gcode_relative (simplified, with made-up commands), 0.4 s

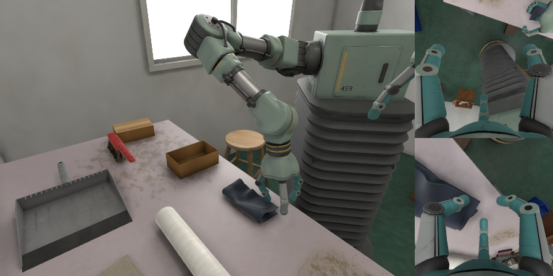R 426 -255 28, 8 15 -98, 45 88 17, 56, tips 0 -38 147, 30 18 147, -30 17 147. L 453 -30 301, 0 0 -100, 0 -100 0, 142, tips 0 82 147, 71 -41 147, -71 -41 147. Camera 940 -355 480, -87 -17 -46, -18 98 -2

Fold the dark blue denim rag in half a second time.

T1 G91 G1 X-51.6 Y-25.9 Z12.7 A-6.5 B3.0 C12.9 S110.3
T1 M100 (thumb) 0.0 -11.7 0.6
T1 M100 (index) 15.2 8.8 0.3
T1 M100 (middle) -16.0 9.3 0.3
T2 G91 G1 X-0.4 Y0.1 Z0.2
